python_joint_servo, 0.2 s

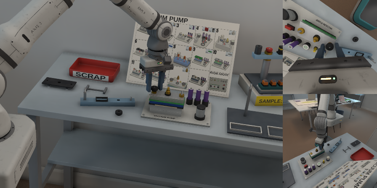R joints 50 44 86 0 50 -79, 455 -472 102, 0 -1 -100, -48 88 -1, 35. Torso joints 480. Base. Camera -1063 -479 863, 89 3 -46, 7 -99 7
arm.servo_j([0.873, 0.766, 1.496, -0.005, 0.872, -1.373])
arm.gripper.move(0.035)
torso.move(0.480)
base.move(0.000, 0.000, 0.000)

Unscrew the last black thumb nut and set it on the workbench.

arm.servo_j([0.873, 0.766, 1.498, -0.006, 0.866, -0.841])
